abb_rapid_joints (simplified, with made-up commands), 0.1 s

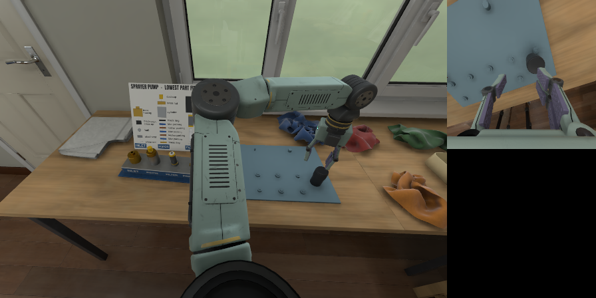R joints -24 110 92 93 70 87 -55, 717 -211 871, -1 0 -100, -21 -98 0, 58. Torso joints 587. Base. Camera 236 18 1321, 70 16 -69, 22 -98 0
MoveAbsJ [-24.4,109.6,92.4,92.8,70.1,87.0,-55.3], v10, fine, tool0;
g_MoveTo 58.2;
Set_torso [586.9];
Set_base [0.0,0.0,0.0];

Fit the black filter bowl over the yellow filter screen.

MoveAbsJ [-19.3,108.7,94.2,89.7,71.4,86.2,-57.2], v300, fine, tool0;
